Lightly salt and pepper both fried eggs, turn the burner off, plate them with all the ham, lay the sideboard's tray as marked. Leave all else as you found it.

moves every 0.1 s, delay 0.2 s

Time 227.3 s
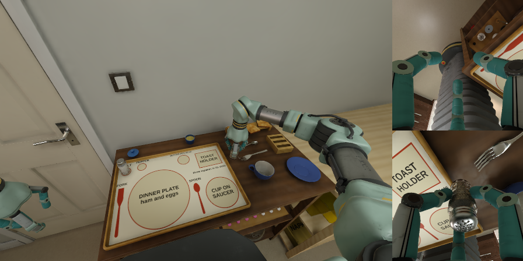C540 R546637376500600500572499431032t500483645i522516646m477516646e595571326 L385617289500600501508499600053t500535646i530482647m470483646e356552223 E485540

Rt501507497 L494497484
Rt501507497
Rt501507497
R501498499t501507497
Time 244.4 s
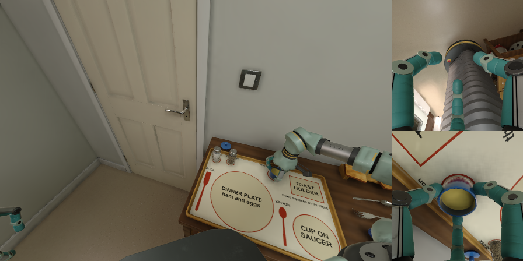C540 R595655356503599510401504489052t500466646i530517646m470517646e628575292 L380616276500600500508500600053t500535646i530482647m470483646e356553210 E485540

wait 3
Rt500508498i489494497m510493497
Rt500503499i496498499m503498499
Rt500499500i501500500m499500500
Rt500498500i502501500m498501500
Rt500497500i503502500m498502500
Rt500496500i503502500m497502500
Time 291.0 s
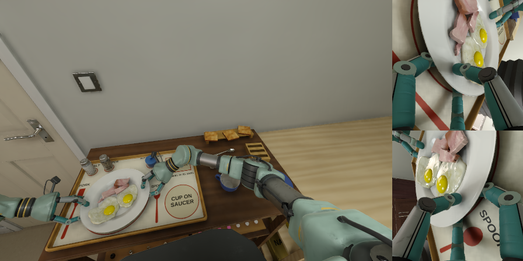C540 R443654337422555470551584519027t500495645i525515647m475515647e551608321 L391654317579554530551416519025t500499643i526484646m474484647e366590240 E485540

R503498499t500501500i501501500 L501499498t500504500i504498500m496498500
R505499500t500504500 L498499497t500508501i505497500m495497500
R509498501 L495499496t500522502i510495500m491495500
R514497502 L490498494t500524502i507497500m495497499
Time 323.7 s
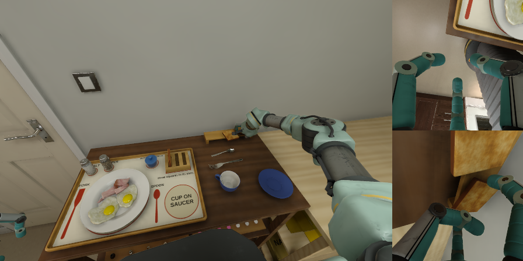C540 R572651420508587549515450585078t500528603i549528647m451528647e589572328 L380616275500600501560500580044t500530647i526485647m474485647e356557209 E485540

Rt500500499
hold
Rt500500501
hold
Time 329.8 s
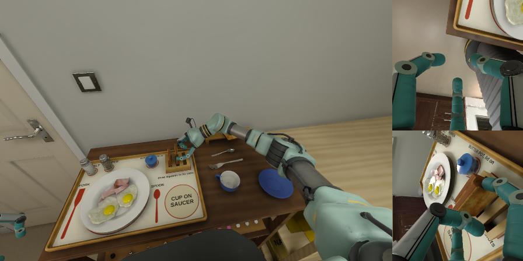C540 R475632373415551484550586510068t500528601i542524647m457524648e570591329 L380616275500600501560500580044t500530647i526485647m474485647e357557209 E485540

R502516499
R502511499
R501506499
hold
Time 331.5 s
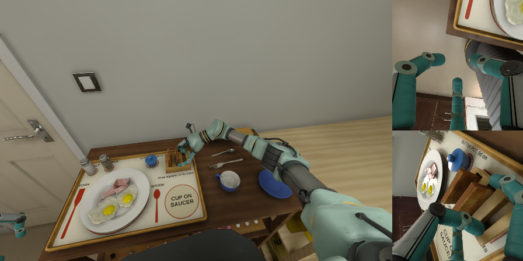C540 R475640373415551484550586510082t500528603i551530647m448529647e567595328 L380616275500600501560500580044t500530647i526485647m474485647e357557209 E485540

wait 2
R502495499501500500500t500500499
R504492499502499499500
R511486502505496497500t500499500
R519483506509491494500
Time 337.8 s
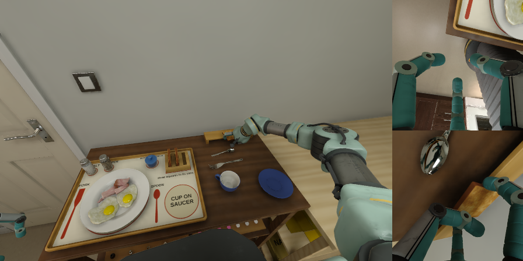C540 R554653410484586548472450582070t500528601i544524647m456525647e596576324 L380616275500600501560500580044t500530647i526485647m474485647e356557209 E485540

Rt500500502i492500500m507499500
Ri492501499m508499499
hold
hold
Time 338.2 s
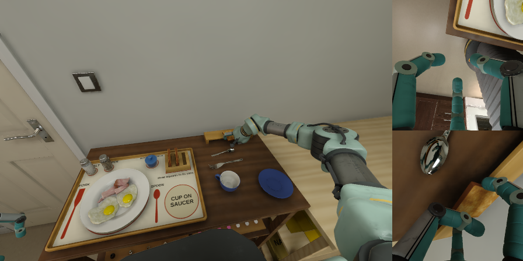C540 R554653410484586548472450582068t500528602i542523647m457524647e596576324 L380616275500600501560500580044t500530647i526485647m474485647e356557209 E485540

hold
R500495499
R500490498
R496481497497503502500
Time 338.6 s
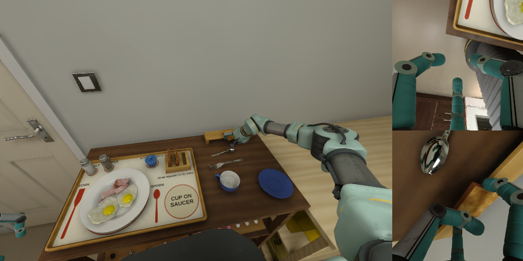C540 R554653410484586548472450582068t500528603i542525647m457524647e596576324 L380616275500600501560500580044t500530647i526485647m474485647e356557209 E485540

R490474494493506504500
R478468489486512508500
R467466484480517512500
R456468480473523516500
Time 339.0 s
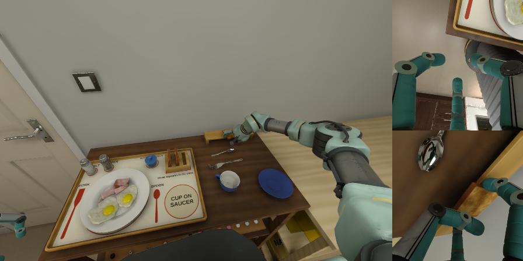C540 R553649409484587546475451584068t500528603i542525647m457524647e596573324 L380616275500600501560500580044t500530647i526485647m474485647e356557209 E485540

R449472477469527518500
R446477475466529519500
R445480473466530520500
R446482473466530520500
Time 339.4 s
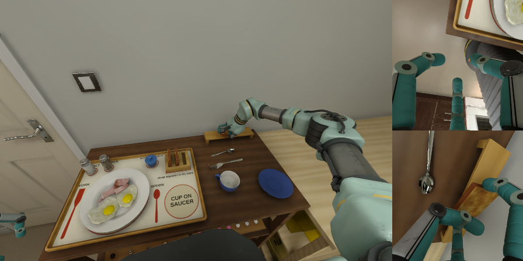C540 R540639403477594525502474597068t500528603i542525647m457524647e590568329 L380616276500600501560500580044t500530647i526485647m474485647e356557209 E485540

R447483472466530520500
R447484473465529520500
R447484473465529521500
R447485473466530521500
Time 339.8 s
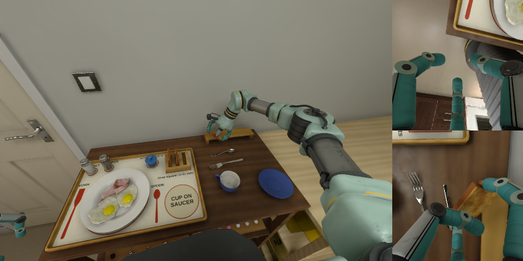C540 R524634395463593502533512593068t500528603i542525647m457524647e580568333 L380616275500600500560500580044t500530647i526485647m474485647e357557208 E485540

R447487472466530520500
R449489472467529520500
R451493473468528519500
R458499476472524516500
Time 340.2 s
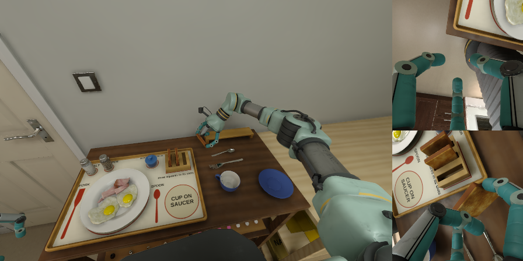C540 R505628385439578484553555564068t500528603i542525647m457524647e575574333 L380616275500600501560500580044t500530647i526485647m474485647e357557208 E485540

R467504481478519513500
R479507488486512509500
R489508493493507505500
R496505496497503502500
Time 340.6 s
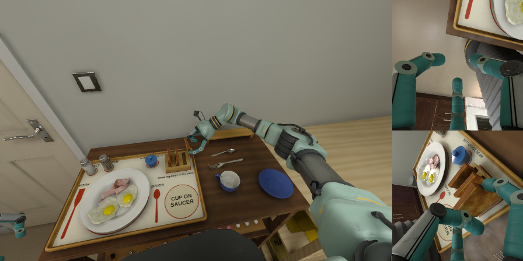C540 R487627376419555481552583519068t500528603i542525647m457524647e576584330 L380616275500600501560500580044t500530647i526485647m474485647e356557209 E485540

R500502497499501501500
R501500498
hold
hold
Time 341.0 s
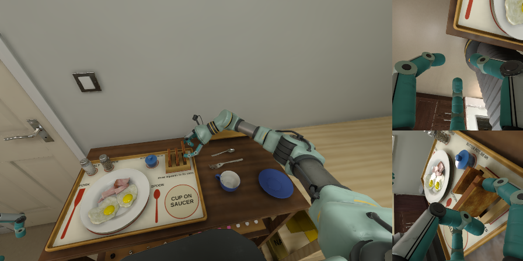C540 R484629375415550483550586510068t500528603i542525647m457524647e576588329 L380616275500600501560500580044t500530647i526485647m474485647e356557209 E485540

hold
R501499499
R502500499500500501500
R502503499500500502500
R502505499500500503500
R502508499500500503500
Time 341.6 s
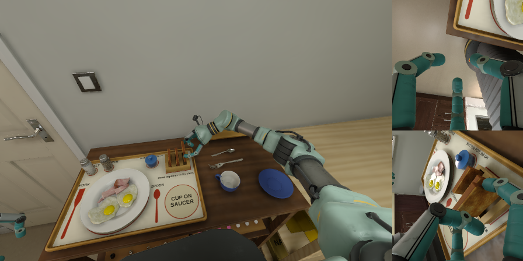C540 R484629375415550483549587510068t500528603i542525647m457524647e576589328 L380616275500600501560500580044t500530647i526485647m474485647e356557209 E485540

R502511500500500503500
R502514499
R501517499
R501517498
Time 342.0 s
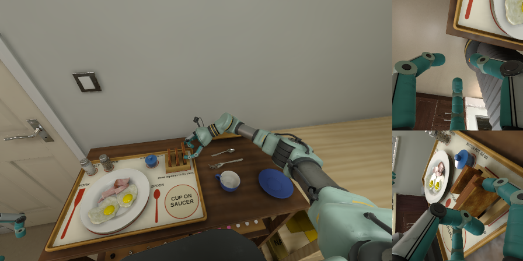C540 R484632375414547483546588509068t500528603i542525647m457524647e575591328 L380616275500600501560500580044t500530647i526485647m474485647e356557209 E485540

R501515499
R501511499
R502507499
hold
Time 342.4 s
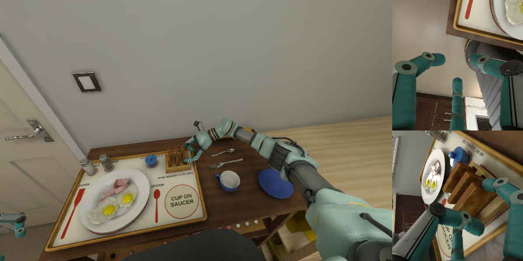C540 R484637375413546483545589509068t500528603i542525647m457524647e572594327 L380616275500600501560500580044t500530647i526485647m474485647e356557209 E485540

hold
hold
hold
hold
hold
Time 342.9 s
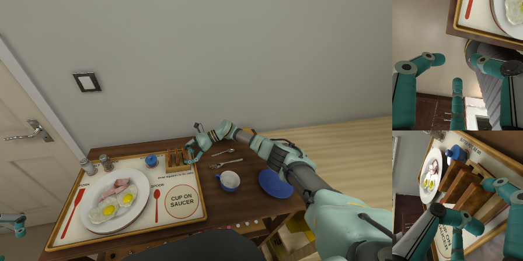C540 R484640375413546483545589509068t500528603i542525647m457524647e572595327 L380616275500600501560500580044t500530647i526485647m474485647e356557209 E485540

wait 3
Rt500500499i506503500m494504500
hold
Ri506504500m494503500
Ri506504500m494503500
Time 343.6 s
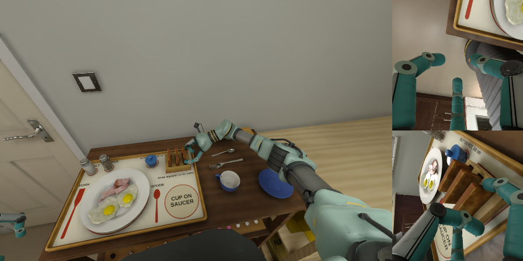C540 R484640375413547483546589509069t500528603i542525647m456525647e572595327 L380616275500600501560500580044t500530647i526485647m474485647e356557209 E485540

Rt500500501i505503500
hold
Rt500500499m499501500
Ri501500500
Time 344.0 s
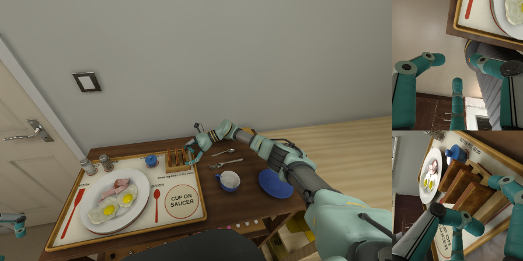C540 R484640375413547483546589509081t500528602i550530647m449529647e572595327 L380616275500600501560500580044t500530647i526485647m474485647e356557209 E485540

Rt500500499
hold
Rt500499500
hold
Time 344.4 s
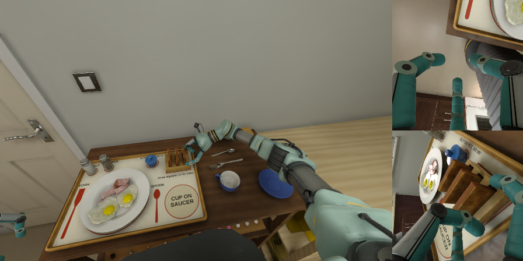C540 R484640375413547483546589509082t500528601i552530647m448530647e572595327 L380616275500600501560500580044t500530647i526485647m474485647e356557209 E485540

hold
Rt500500499
Rt500500498
R502498499
R502495499
R504492500501500499500t500500501
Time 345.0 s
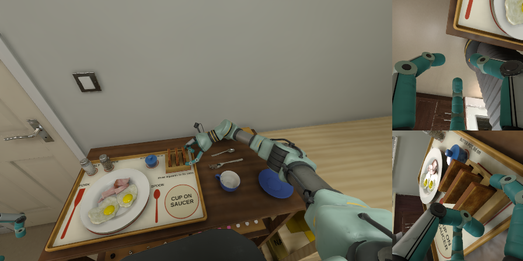C540 R484640375413547483546589509082t500527600i552530647m448530647e572595327 L380616275500600501560500580044t500530647i526485647m474485647e356557209 E485540

R511487502503498495500t500501502
R520486504506495489500t500501502
R534488509511491481500t500501502
R546493512515487474500
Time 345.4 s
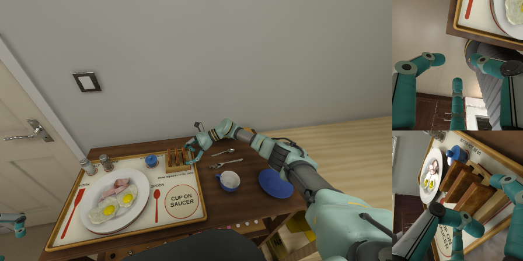C540 R485638375414548483547588510082t500528600i552530647m448530647e573594327 L380616275500600501560500580044t500530647i526485647m474485647e357557209 E485540

R556500515518484469500t500499499
R561506516520483465500t500499500
R563510518521482464500t500499499
R563511518521482463500t500500499
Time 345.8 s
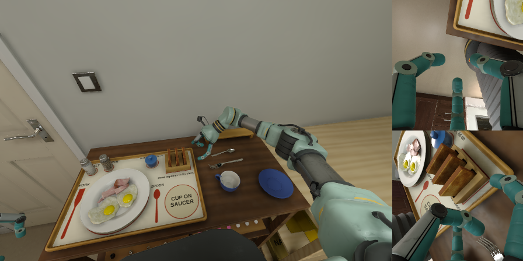C540 R499637379432571482565570530083t500528602i552530647m448530647e576581331 L380616275500600501560500580044t500530647i526485647m474485647e356557209 E485540

R562513517521482463500
R560515516520483464500
R554516514518485469500t500499499
R545516511515487474500
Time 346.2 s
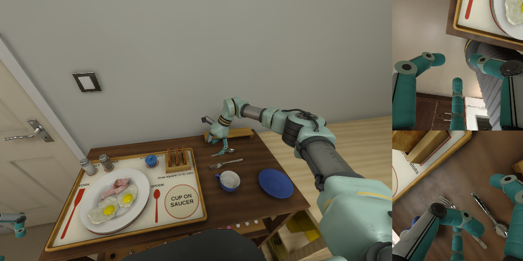C540 R520641386470595492577529557082t500528601i552530647m448530647e578569333 L380616275500600501560500580044t500530647i526485647m474485647e356557209 E485540

R531513507510491482500
R519510504506495489500t500500499
R508505501503498495500
hold
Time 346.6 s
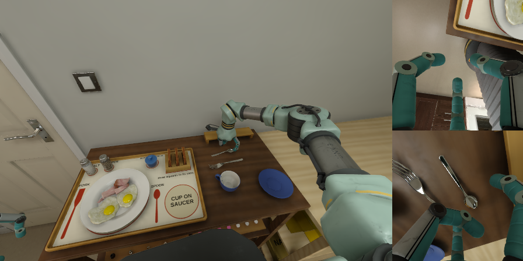C540 R537647391501600508570493571081t500527600i552530647m448530647e579566333 L380616275500600501560500580044t500530647i526485647m474485647e356557209 E485540

hold
R501499499t500501501
Rt500501502
Rt500500505i499499500m501499500
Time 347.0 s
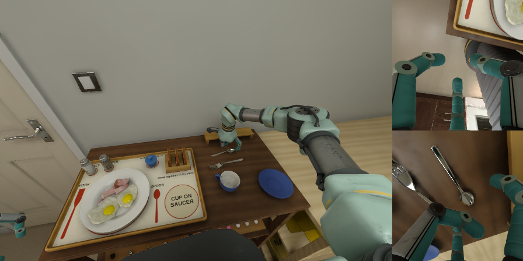C540 R539649391506599511568488572082t500527599i552530647m448530647e579566334 L380616275500600501560500580044t500530647i526485647m474485647e356557209 E485540

Rt500497509i494496500m506497500
Rt500496509
Rt500496509i495497500m506497500
Rt500495509i496498501m505497501
Rt500495509i496498501
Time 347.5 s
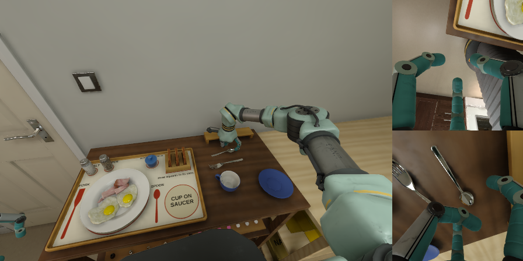C540 R539649392506599511568488572073t500525609i547527647m453527647e579566333 L380616275500600501560500580044t500530647i526485647m474485647e356557209 E485540

Rt500496504i496498501m504498501
Rt500497502i496497501m504497501
Rt500497501i496497500m505497500
Rt500497502i495497500m505497500
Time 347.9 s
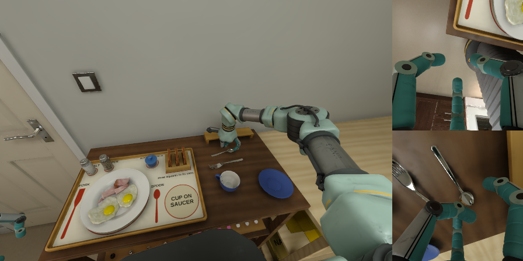C540 R539649391506599511568488572062t500519618i543525648m458524648e579566334 L380616275500600501560500580044t500530647i526485647m474485647e356557209 E485540

Rt500496503i495498500m505497500
Rt500496503i496498500m504498500
Rt500496503i496498500m504498500
Rt500496504i496498500m504498500
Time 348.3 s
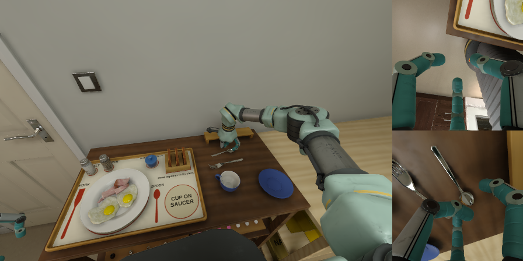C540 R539649391506599511568488572051t500515620i537522648m463521648e579566334 L380616275500600501560500580044t500530647i526485647m474485647e356557209 E485540

Rt500495504i496498500m504498500
Rt500495507i494497499m506497499
Rt500495505i496498500m504498500
Rt500495504i497498500m504498500
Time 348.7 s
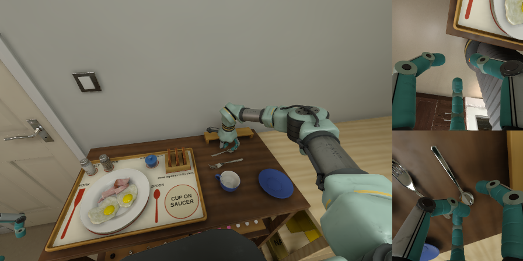C540 R539649392506599511568488572041t500510625i533519648m468519648e579566334 L380616275500600501560500580044t500530647i526485647m474485647e356557209 E485540

Rt500496502i497498501m503498501
Rt500497501i497498500m504498500
Rt500497501i496498500m504497500
Rt500497501i496497499m505497499
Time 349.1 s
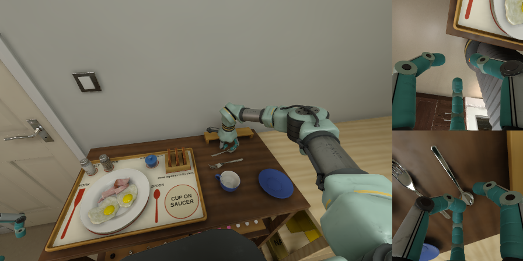C540 R539649392506599511568488572031t500504630i529517648m472516648e579566334 L380616275500600501560500580044t500530647i526485647m474485647e356557209 E485540

Rt500497501i496497500m505497499
Rt500497501i496497500m505497499
Rt500497501i496498500m504498499
Rt500497501i495498499m504498499
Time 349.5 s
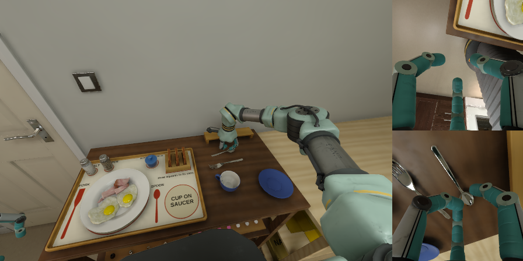C540 R539649392506599511568488572021t500501631i525514648m478513647e579566334 L380616275500600501560500580044t500530647i526485647m474485647e356557209 E485540

Rt500497501i495498499
Rt500497501
Rt500495502
Rt500491506
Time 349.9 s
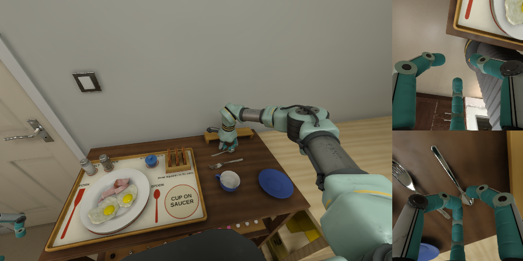C540 R539649392506599511568488572015t500498633i519512647m481511647e579566334 L380616275500600501560500580044t500530647i526485647m474485647e356557209 E485540

R501503498t500494505
R500510498t500495504
R500512498t500496504
hold
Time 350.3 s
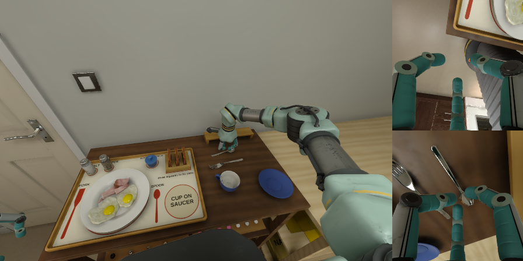C540 R539649391506599511568488572019t500489638i518511647m482511646e579566334 L380616275500600501560500580044t500530647i526485647m474485647e356557209 E485540

R501502499t500497503
Rt500497503
Rt500496503
Rt500496503
R501499499t500496503
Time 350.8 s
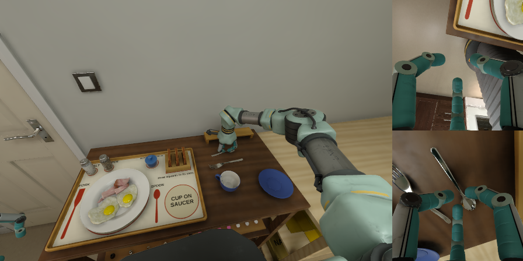C540 R539652391506599511568488572022t500485642i518511647m482511646e578568333 L380616275500600501560500580044t500530647i526485647m474485647e356557209 E485540

R501501499
R501504499
R501508499
R501511499
R501512499500499499500
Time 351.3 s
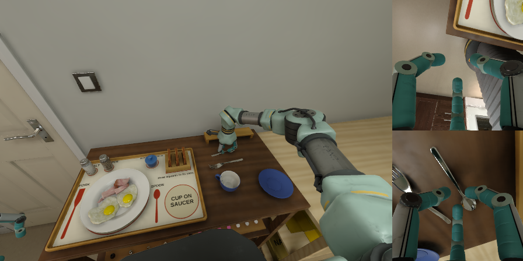C540 R539653391506599511568488572026t500479646i518511647m482511646e578568333 L380616275500600501560500580044t500530647i526485647m474485647e356557209 E485540

R500511499
R500507499
R501504499500500500500
hold
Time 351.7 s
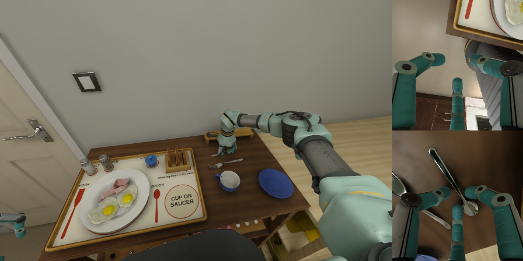C540 R539657391506599511568488572026t500479646i518511647m482511646e576571333 L380616275500600501560500580044t500530647i526485647m474485647e356557209 E485540

hold
hold
R502500499t500505500i496497500m504498500
R503501499
R503501499t500505500i495497500m504498500
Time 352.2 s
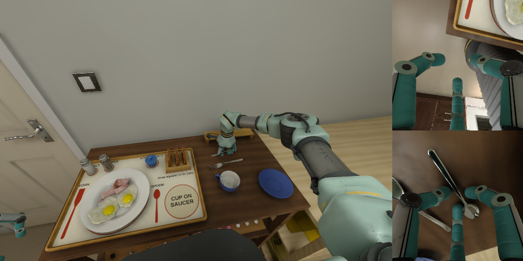C540 R539658391506599511568488572026t500479646i518511647m482511646e575572333 L380616275500600501560500580044t500530647i526485647m474485647e356557209 E485540

R504502499t500505500i495497500m504497500
Rt500504500i495497500m504497500
Rt500504500i495497499m504497500
Rt500499500i499499499m504498500
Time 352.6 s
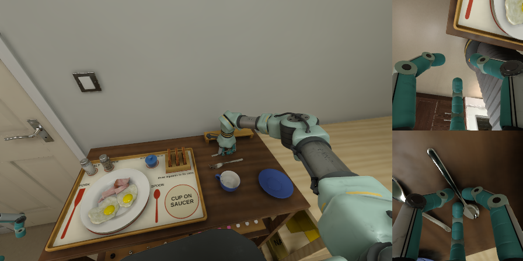C540 R540659392506599511568488572015t500486646i513508647m486508647e576572334 L380616275500600501560500580044t500530647i526485647m474485647e357557209 E485540

Rm505498500
Rm505498499
Rm506497500
Rt500498501m503499500
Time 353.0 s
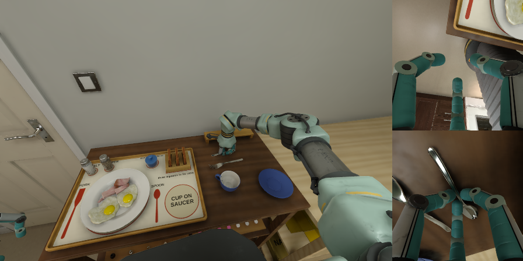C540 R540659392506599511568488572009t500488646i512507647m489506647e576572334 L380616276500600501560500580044t500530647i526485647m474485647e357557209 E485540

Rt500501499i495498497m504498497
Rt500502499m504499497
hold
Ri495498498
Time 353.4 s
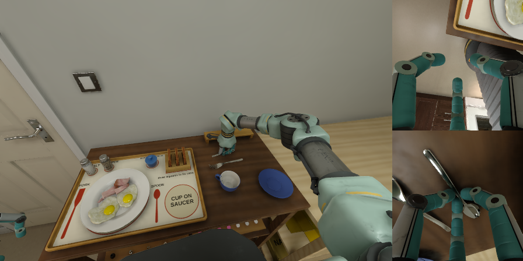C540 R540659392506599511568488572007t500487646i512506647m493503647e576572334 L380616276500600501560500580044t500530647i526485647m474485647e356557209 E485540

R501498500
R502495500
R501488499
R498479496500499500500
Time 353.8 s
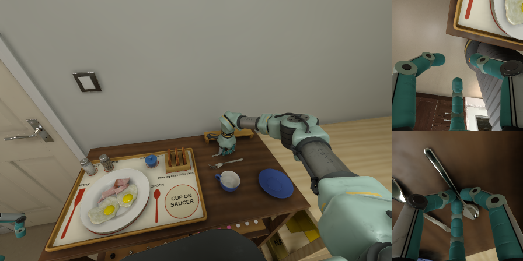C540 R540659392506599511568488572005t500489645i512506646m493503646e576572333 L380616276500600501560500580044t500530647i526485647m474485647e356557209 E485540

R492472491500496500500
R483468483500490500500
R471469473500484500500
R460475463500478500500
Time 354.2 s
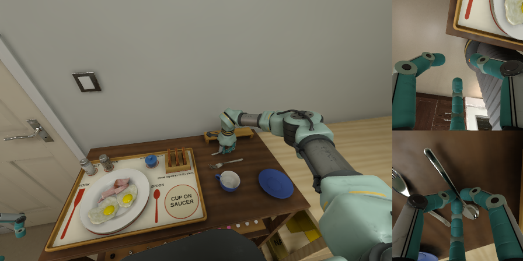C540 R540655391506599511567488573006t500488645i512506646m493503646e577569333 L380616275500600500560500580044t500530647i526485647m474485647e356557208 E485540

R450483455500474500500
R445491451500471500500
R443496449499469500500
R443498448499469500500
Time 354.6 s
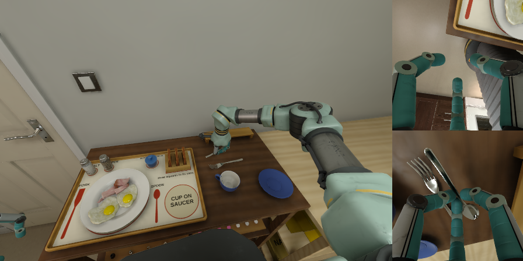C540 R527646381504599512549487586006t500488645i512506646m493503646e579562334 L380616275500600501560500580044t500530647i526485647m474485647e356557209 E485540

R442498448499469500500
R442498449500469501500
R443499449500469501500
R443499449500469501500
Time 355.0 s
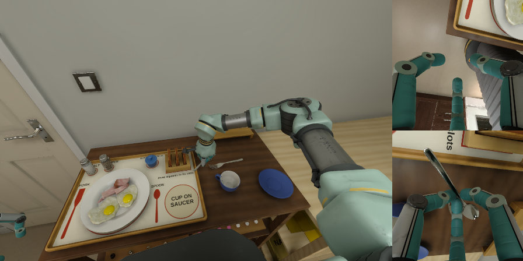C540 R508645364500599512516488598006t500488645i512506646m493503646e571560336 L380616275500600501560500580044t500530647i526485647m474485647e357557209 E485540

R443499448500469500500
R443499448499469500500
R444500449499469500500e447504499
R445503451499470500500e447507496
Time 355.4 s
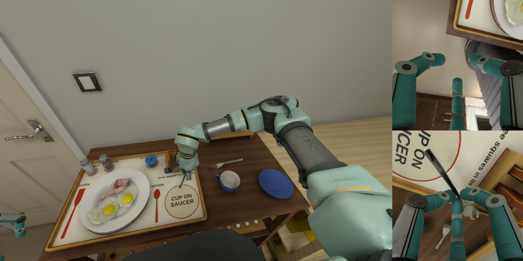C540 R488645347495599512480488597006t500488645i512506646m493503646e557560338 L380616275500600501560500580044t500530647i526485647m474485647e357557209 E485540

R450507455500473501500
R459512462500478501500
R471514472500484501500
R483513483500490501500
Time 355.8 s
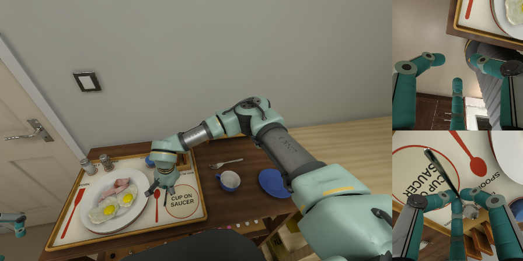C540 R469646330492599508448489585006t500488645i512506646m493503646e539561337 L381616276500600501560500580044t500530647i526485647m474485647e357557209 E485540

R493509492
R498505497
hold
R501499499500500500500
